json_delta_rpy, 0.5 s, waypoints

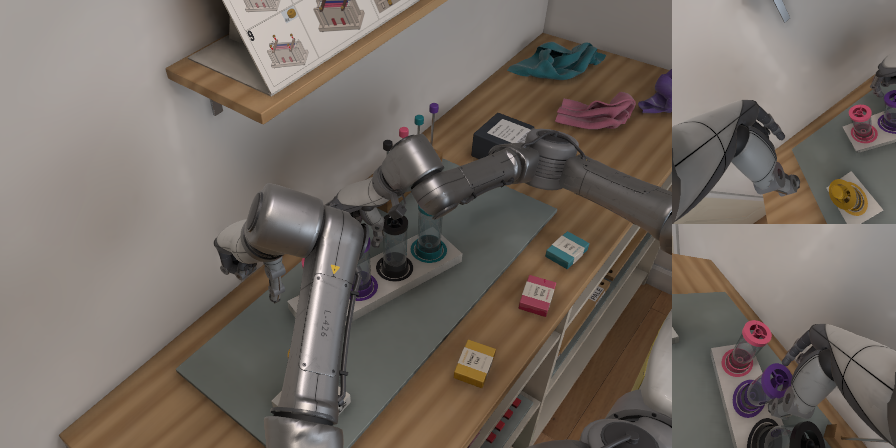R 683 26 179, 0 0 -100, 94 35 0, 39, tips 12 12 134, 17 85 136, 7 49 68, -11 47 60. L 638 304 345, 0 0 -100, -100 8 0, 41, tips 12 -12 134, 16 -90 136, 7 -47 80, -11 -43 71. Base. Camera 92 701 1084, 50 -52 -69, -76 -64 -6

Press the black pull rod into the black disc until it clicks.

{"right": {"position": {"x": -0.8, "y": -0.5, "z": 18.9}, "rotation": {"roll": 0.1, "pitch": 0.0, "yaw": 0.0}, "grip": 0.40, "thumb": {"thumb_x": -0.4, "thumb_y": -0.5, "thumb_z": 0.3}, "index": {"index_x": 0.0, "index_y": 5.9, "index_z": 0.0}, "middle": {"middle_x": 0.0, "middle_y": -1.1, "middle_z": 11.0}, "ring": {"ring_x": 0.0, "ring_y": -2.8, "ring_z": 9.9}}, "left": {"position": {"x": -0.1, "y": 0.0, "z": 0.1}, "rotation": {"roll": 0.1, "pitch": 0.0, "yaw": 0.0}, "thumb": {"thumb_x": 0.0, "thumb_y": 0.4, "thumb_z": 0.0}, "index": {"index_x": -0.7, "index_y": -0.4, "index_z": -0.1}, "middle": {"middle_x": -0.7, "middle_y": 0.0, "middle_z": -0.5}, "ring": {"ring_x": 0.0, "ring_y": 0.0, "ring_z": 0.1}}, "base": {"forward": 0.0, "left": -0.1, "turn_left": 0.0}}
